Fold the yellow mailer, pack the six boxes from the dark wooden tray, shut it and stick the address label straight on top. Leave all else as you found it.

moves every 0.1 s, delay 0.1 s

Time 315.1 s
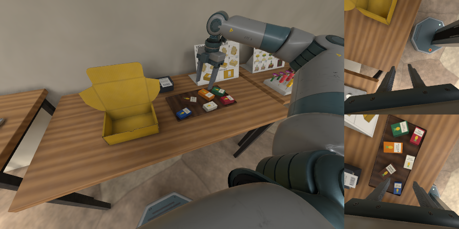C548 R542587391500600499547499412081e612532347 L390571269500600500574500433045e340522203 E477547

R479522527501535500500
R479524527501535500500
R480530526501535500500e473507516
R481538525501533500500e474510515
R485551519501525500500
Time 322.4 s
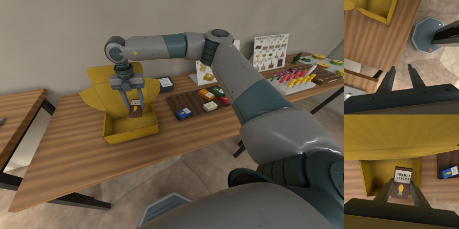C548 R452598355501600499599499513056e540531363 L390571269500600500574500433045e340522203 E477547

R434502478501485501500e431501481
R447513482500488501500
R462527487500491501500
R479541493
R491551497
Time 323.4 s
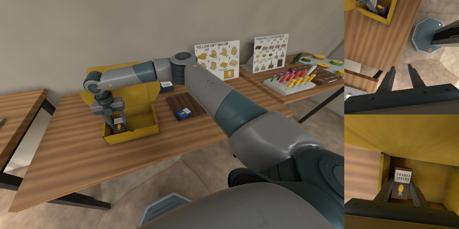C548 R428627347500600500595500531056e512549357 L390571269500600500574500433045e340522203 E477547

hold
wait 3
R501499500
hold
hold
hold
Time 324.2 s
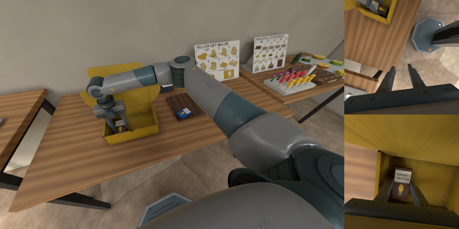C548 R428629347500600500595500531056e512550357 L390571269500600500574500433045e340522204 E477547

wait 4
R501499499500500500515
R501499499500500500507
hold
hold
R501494499
R502475500
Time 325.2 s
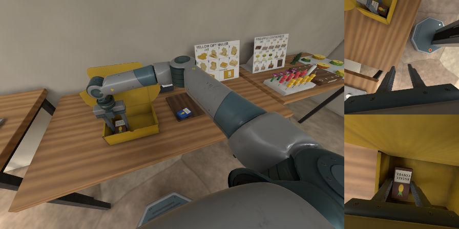C548 R428629347500600500595500531063e512550357 L390571269500600500574500433045e340522204 E477547

R502454500
R502437500
R504431500500500500505
R515437503500501500500
R529448508500502500509
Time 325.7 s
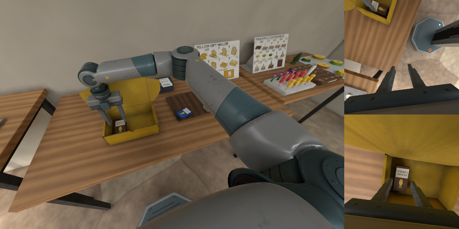C548 R429613347500600500595500531068e513541357 L390571269500600500574500433045e340522203 E477547

R547466514500504500500
R560482519500505500509
R568493520500505500500
R570497521500505500509
R571498521500505499500e569500510
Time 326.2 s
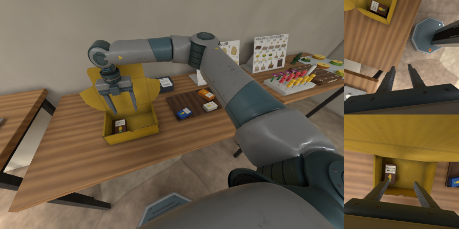C548 R446600352499600500597501526086e531533362 L390571269500600500574500433045e340522203 E477547

R571499521499506499508e568499506
R572499521499506499500
R572500521499506499509
R572500521500506499500
R572500522500506499508
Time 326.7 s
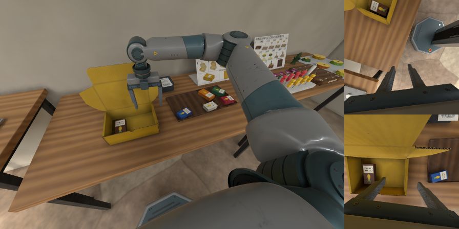C548 R473599361499600500598501519112e559533365 L390571269500600500574500433045e340522203 E477547

R571500523500506500500
R570499524500508500505e564504486
R569499527500510500500e562503483
R567499530500513499500e556503482
R565500535500517499500e549505482
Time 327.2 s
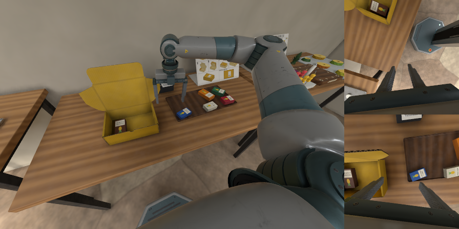C548 R501600371499600500600501509125e585535360 L390571269500600500574500433045e340522203 E477547

R562500540500520499500e542506483
R559499544500523499500e536505484
R557499547500526500500e529504486
R556499548500527500500e522503489
R555499549500528500500e519504490
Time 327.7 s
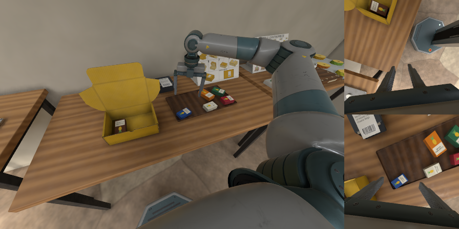C548 R525600387500600500598500481125e603537353 L390571269500600500574500433045e340522203 E477547

R555499549501528499500e513502493
R555500549501528499500e509502495
R555499549501528499500e505500497
R554501549501528500500
R553508547501527500500
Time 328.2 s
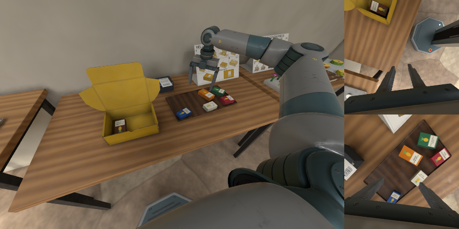C548 R546600407500600499584500446125e609537350 L390571269500600500574500433045e340522203 E477547

R548520543501524499500
R534538530501517499500
R520549518501510499500
R509541508
R503524502
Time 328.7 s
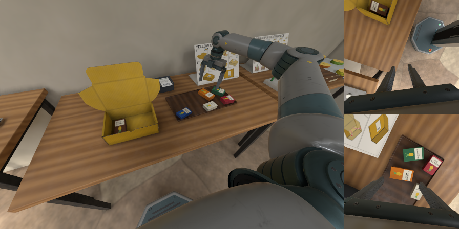C548 R563609422500600499565499424125e609542350 L390570269500600500574500433045e340522203 E477547

R501509500501501500500
hold
R500500499
hold
hold
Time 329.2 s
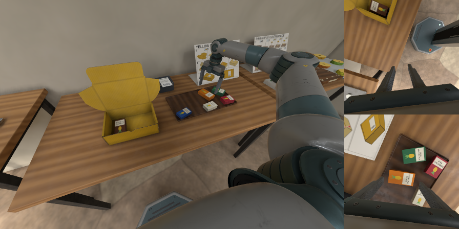C548 R564615423500600500563500422125e609544350 L390570269500600500574500433045e340522203 E477547

hold
hold
R499498499
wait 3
R500501499
R501514500500502500500
R502528501500504500500
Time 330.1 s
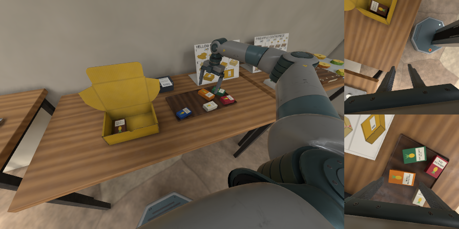C548 R563615423500600500563500422125e609544351 L390570269500600500574500433045e340522203 E477547

R502537501
R501537501
R500526500
R500514499
hold
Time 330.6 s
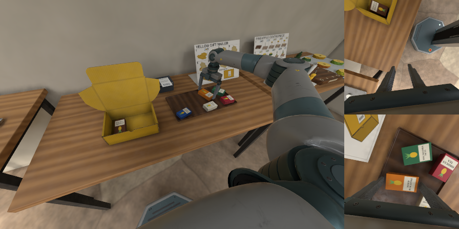C548 R564628423500600499560500420125e608549351 L390570269500600500574500433045e340522203 E477547

hold
hold
R500499499500500500494
hold
R500499499500500500494
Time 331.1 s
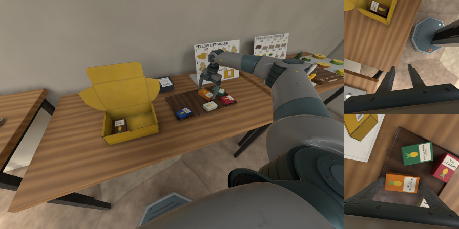C548 R564629423500600500560500420119e608550351 L390570269500600500574500433045e340522203 E477547

hold
R500499499500500500494
hold
R500499499500500500494
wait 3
R500476499500500500494
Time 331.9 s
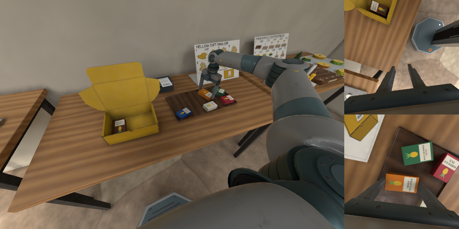C548 R564629423500600500560500420108e608550351 L390570269500600500574500433045e340522203 E477547

R500452499e500479500 Le500499502
R498432498e501470498
R495427494500501500500
R485434483500502500500
R472446472500504500500
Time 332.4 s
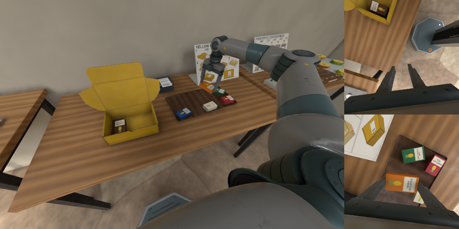C548 R562607422499600500560500420108e609541350 L390571269500600500574500433045e340522203 E477547

R460464461500506500500
R453480454500508500500
R448491449499509500500
R446496448499509500500
R445498447499508500500e487494507
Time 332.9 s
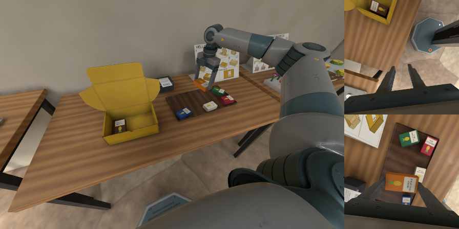C548 R544598405500600501551501414108e609537350 L390571269500600500574500433045e340522203 E477547

R445500447499508500500
R444500446499508501500
R444500446499509501500
R443500448499508501500
R442500451499508501500e461493517
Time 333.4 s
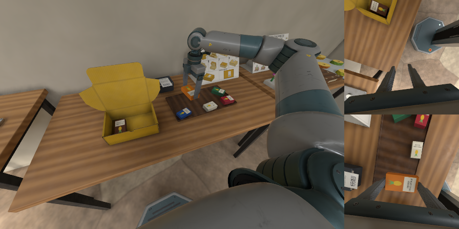C548 R522598385500600501541501409108e601535354 L390571269500600500574500433045e340522203 E477547

R439500455499506500500
R436499459499505500500
R434499463500504500500
R432499467500504501500
R431499470e434494514
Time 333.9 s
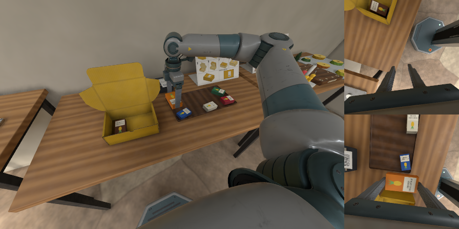C548 R499599370501600500534500406108e586533360 L390571269500600500574500433045e340522203 E477547

R430499472500502501500e431493511
R430499474500502501500e430495508
R432501475e431498505
R444512479e443506503
R458526485500501501500e457514502
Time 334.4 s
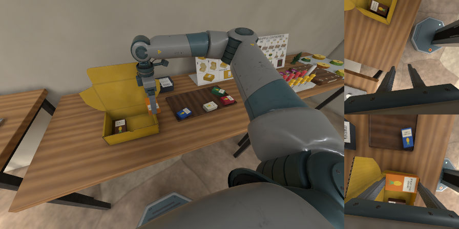C548 R472599360501600500532500405108e559531364 L390571269500600500574500433045e340522203 E477547

R476540491
R489551496
R497560498
R500564499
R501554499
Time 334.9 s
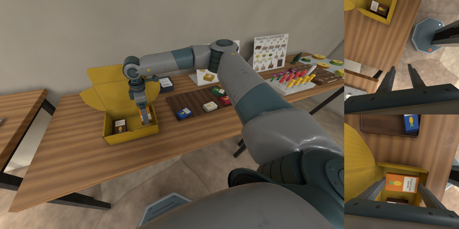C548 R463617357500600500531500405108e548539365 L390571269500600500574500433045e340522203 E477547

R501539499
R501521499
hold
hold
hold
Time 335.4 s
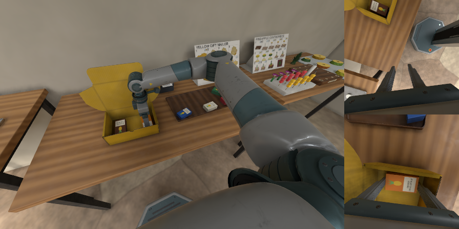C548 R463630357500600500531500405108e547549366 L390571269500600500574500433045e340522203 E477547

hold
hold
R502500500500500500514
R502500500500500500507
hold
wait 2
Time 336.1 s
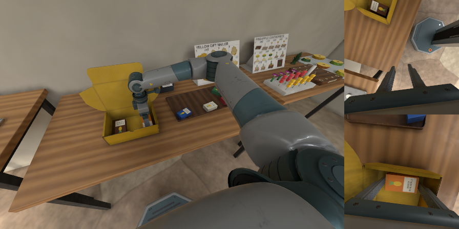C548 R463630357500600500531500405115e547549366 L390571269500600500574500433045e340522203 E477547

hold
R501487499
R501465499
R501444499e502467499
R501431500e502459498
R508432501e507460497
R520440506500499500500e519467497
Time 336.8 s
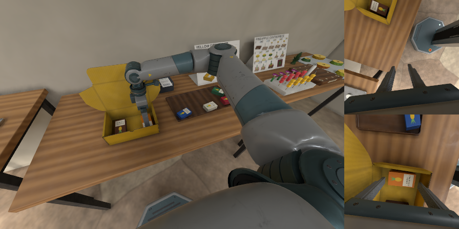C548 R463617357500600500531500405115e548540365 L390571269500600500574500433045e340522203 E477547

R536456511e534476497
R552473517500498500500
R563487520500498500500
R569495522500497499500
R571498523500497499497
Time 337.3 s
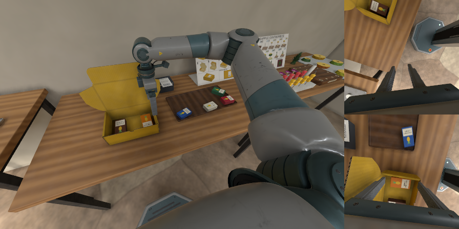C548 R477600362499600500532501405115e563531364 L390571269500600500574500433045e340522203 E477547

R570499525500496499500
R569500527500495500500
R568500530500494500500e557507483
R567500532500493499500e554504481
R566499535500492499500
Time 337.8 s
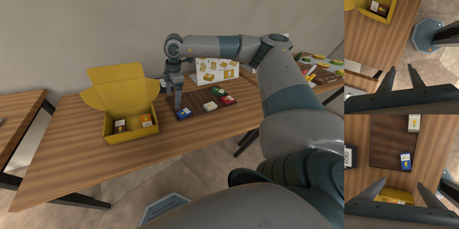C548 R504599372499600500538500408112e589534359 L390571269500600500574500433045e340522203 E477547

R564499537500490499500
R562499540500489500500
R561500542500488500500
R561500543500488500500
R560499543501487499500e522503487
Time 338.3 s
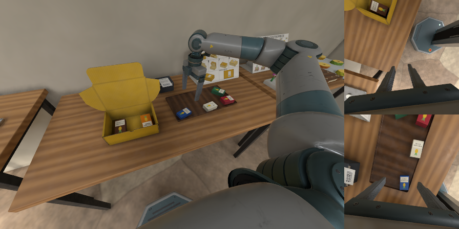C548 R529599388499600500550500414112e606537351 L390571269500600500574500433045e340522203 E477547

R560499543501487499500
R560499543501487499500
R560499544501487499500
R560499544501487500500
R559499544501487500500
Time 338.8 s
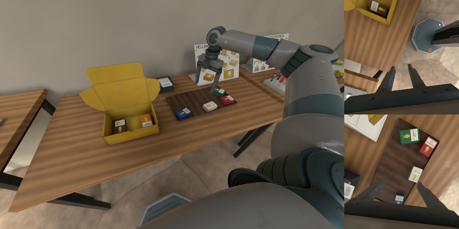C548 R555600407500600499566500425112e615539346 L390571269500600500574500433045e340522203 E477547

R560499543501487500500
R560499543501487499500e493500505
R558504542501487499500e488498508
R556512541501488499500e484501510
R546527534501490499500e484511510
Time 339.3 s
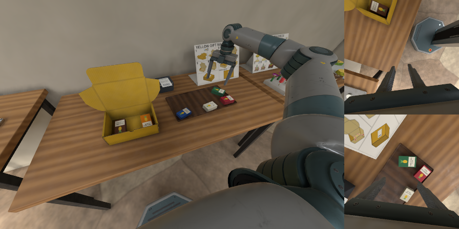C548 R578600424499600499579500438112e613539348 L390571269500600500574500433045e340522203 E477547

R531544523e487518509
R517548512e492522506
R506535505e496516502
R501516501502499499500e498507503
hold
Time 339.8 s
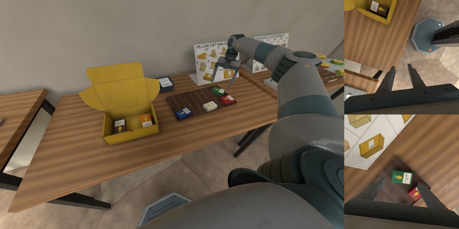C548 R588615432499600499583500444112e610545350 L390571269500600500574500433045e340522203 E477547

hold
hold
R500499499500500500500
R501507500
R502521500
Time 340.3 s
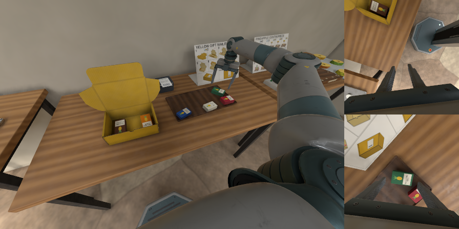C548 R588615432500600500583500444112e610545350 L390571269500600500574500433045e340522203 E477547

R502533501
R501538501
R501533500
hold
hold
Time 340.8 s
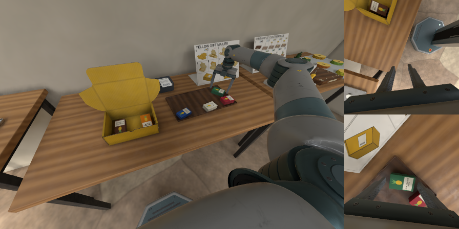C548 R589628433500600500583500444112e609551350 L390571269500600500574500433045e340522203 E477547

R500502498
hold
hold
R500499499500500500494
hold
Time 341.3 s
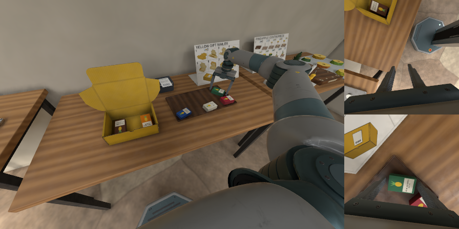C548 R589629433500600500583500444111e609551350 L390571269500600500574500433045e340522203 E477547

R500498499500500500494
hold
R500498499500500500494
hold
R500499499500500500494
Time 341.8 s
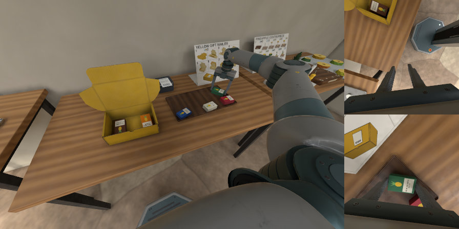C548 R589629433500600500583500444094e609551350 L390571269500600500574500433045e340522203 E477547

hold
R500499499500500500494
hold
R500499499500500500494
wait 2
R500476499
R499453499
R498434498
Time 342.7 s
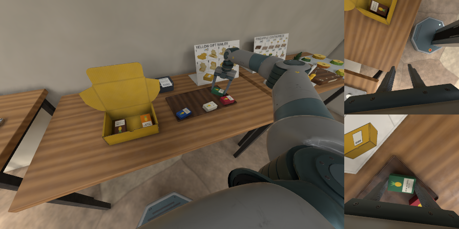C548 R589628433500600500583500444088e609551350 L390571269500600500574500433045e340522203 E477547

R495428494500501500500
R484434486500504500500
R470445476500506500500
R457463467500509500500
R449479460500511500500e509490494
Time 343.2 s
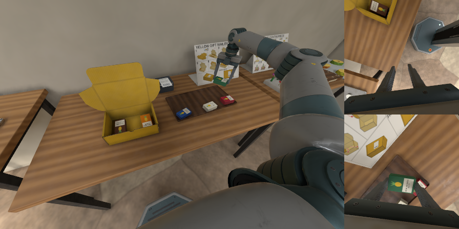C548 R585604430500600500581500442088e611541348 L390571269500600500574500433045e340522203 E477547

R444490456499512500500
R441496454499512501500
R441498453499513501500
R440499453499513501500
R440500452499513501500
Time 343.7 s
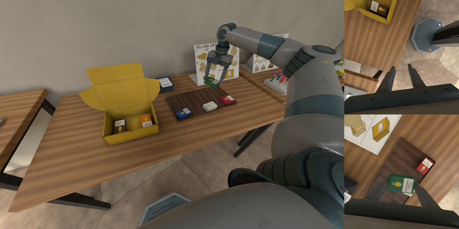C548 R564598414501600501571500430088e615538346 L390571269500600500574500433045e340522203 E477547

R440500453499512501500e486496509
R440500453499512501500e484496510
R440500453499512501500e480494512
R440500453499513501500e474495515
R440500453499513501500e471494516
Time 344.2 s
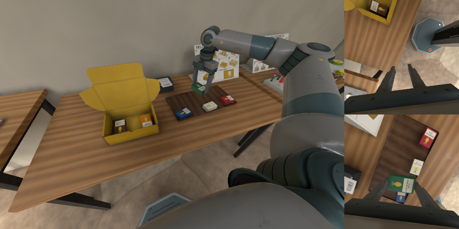C548 R540598396500600501558500419088e611537349 L390571269500600500574500433045e340522203 E477547

R440499455499512501500
R439499456499511501500
R437499459499510501500
R436500461500509500500
R434500464500507500500e443492520
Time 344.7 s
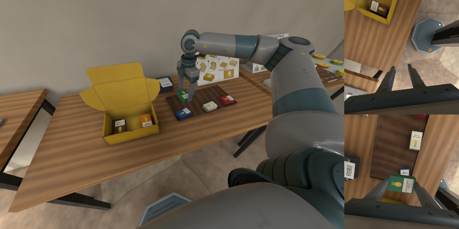C548 R513598377500600500543500410088e594534357 L390571269500600500574500433045e340522203 E477547

R433499467500506500500e440491518
R432499470500505501500e436493516
R432499472500504501500e434493513
R431499474500503501500
R431499475
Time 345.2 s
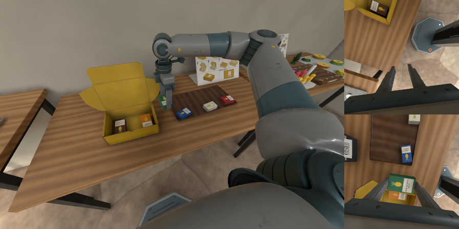C548 R487598365500600500535500406088e569531363 L390571269500600500574500433045e340522203 E477547

R431499475500502501500
R431499475500502501500
R431499475500503501500
R433502477
R446513481500502501500
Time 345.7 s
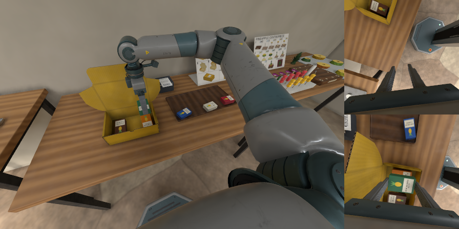C548 R462598357501600500533500406088e546530364 L390571269500600500574500433045e340522203 E477547

R461526486e459514495
R479541492
R491551496
R498560499
R500563499
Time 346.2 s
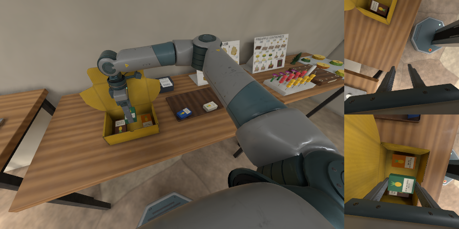C548 R446610352500600500531500405088e531536362 L390571269500600500574500433045e340522204 E477547

R501553499
R501538499
R501520499
R502509499
hold
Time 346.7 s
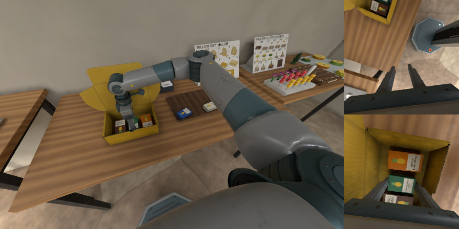C548 R446630352500600500531500405088e529548363 L390571269500600500574500433045e340522203 E477547

hold
hold
R501500500500500500514
R501500500500500500507
hold
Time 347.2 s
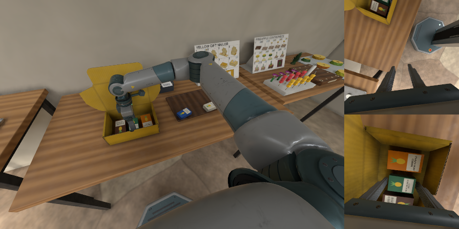C548 R446630352500600500531500405102e529548363 L390571269500600500574500433045e340522203 E477547

R501499499
R501495499
R501476499
R501454500
R501435500
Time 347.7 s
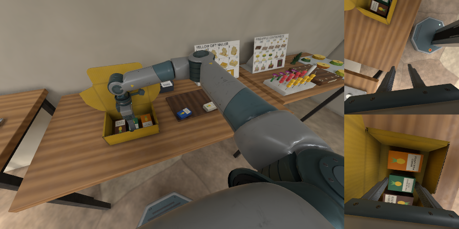C548 R446627351500600500531500405095e529547363 L390571269500600500574500433045e340522203 E477547

R504429500500500500497e503456497
R515435503500500500497e514461499
R530447508
R547466514
R561481519500500500495
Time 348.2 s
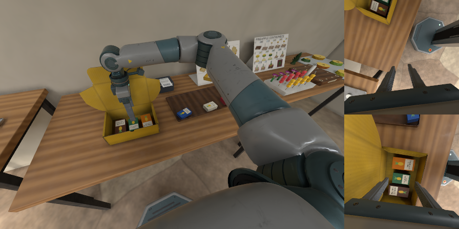C548 R451602353500600500531500405092e534532363 L390571269500600500574500433045e340522204 E477547

R568493522
R571497523500500499497
R572499523
R572499522e569503495
R573499523e569503491
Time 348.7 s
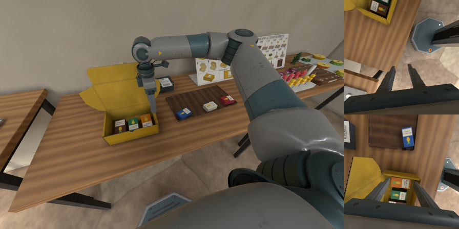C548 R477600362500600500531501405084e560531364 L390571269500600500574500433045e340522203 E477547

R573499523500500500496e568502487
R573500523
R572500524
R571500524
R571499525
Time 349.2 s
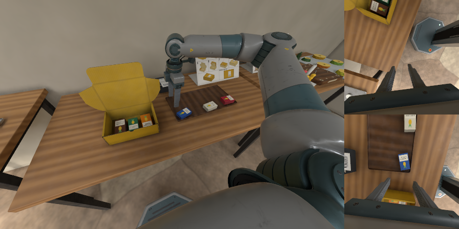C548 R505599372499600500531501405080e587532359 L390571269500600500574500433045e340522203 E477547

R571499525
R571499526e549506475
R571500526e546505474
R571500527
R570499527500500499500
